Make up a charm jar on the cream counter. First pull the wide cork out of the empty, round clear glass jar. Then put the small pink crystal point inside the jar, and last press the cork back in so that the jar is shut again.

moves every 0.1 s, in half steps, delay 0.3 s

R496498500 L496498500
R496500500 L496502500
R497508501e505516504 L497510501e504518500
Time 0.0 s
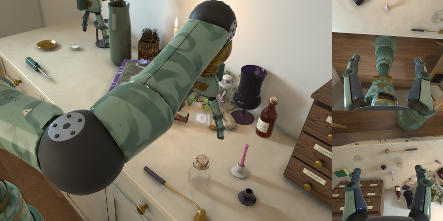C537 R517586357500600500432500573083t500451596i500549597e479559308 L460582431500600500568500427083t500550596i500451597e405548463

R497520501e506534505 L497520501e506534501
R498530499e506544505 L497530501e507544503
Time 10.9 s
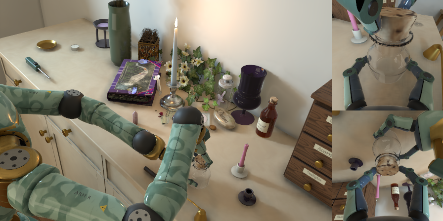C537 R529649394530593523440500580033t500478596i500522597e493623327 L529664394587531463461500408054t500533596i500469597e435641438

Rt500533481i500459469
Rt500533480i500458468
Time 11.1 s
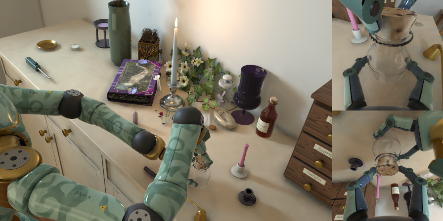C537 R529649394530593523440500580033t500477596i500521597e493623327 L529664394587531463461500408054t500533596i500469597e435641438

Rt500532481
hold
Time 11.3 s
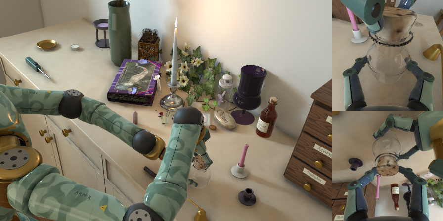C537 R529649394530593523440500580029t500480596i500520596e493623327 L529664394587531463461500408054t500533596i500469597e435641438

R496494500
R496488500
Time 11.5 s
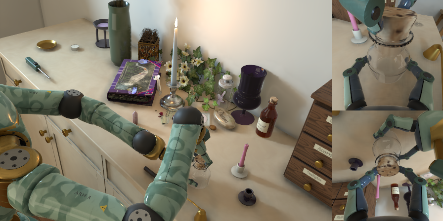C537 R529649394530593523440500580028t500481596i500520596e493623327 L529664394587531463461500408054t500533596i500469597e435641438

R498480499
R499468497
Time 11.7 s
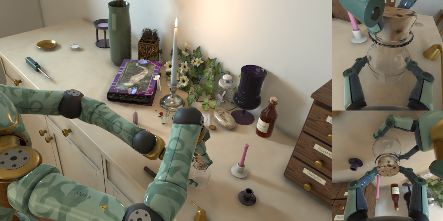C537 R529649394530593523440500580028t500481596i500520596e493623327 L529664394587531463461500408054t500533596i500469597e435641438

R500458491
R513458466
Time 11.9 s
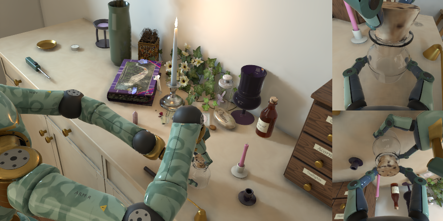C537 R529648394530593523440500580028t500481596i500520596e493623327 L529664394587531463461500408054t500533596i500469597e435641438

R529466436
R537476420
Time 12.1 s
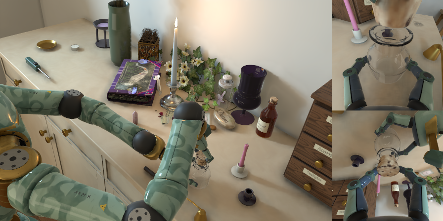C537 R529644394530593523440500580028t500481596i500520596e493622328 L529664394587531463461500408054t500533596i500469597e435641438

R538488418
R529494436
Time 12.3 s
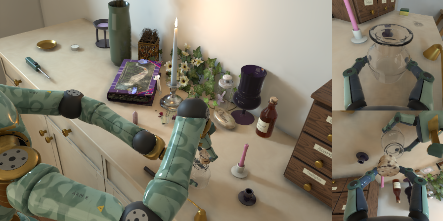C537 R532640389530593523440500580028t500481596i500520596e493621326 L529664394587531463461500408054t500533596i500469597e435641438

R520496456
R510498478
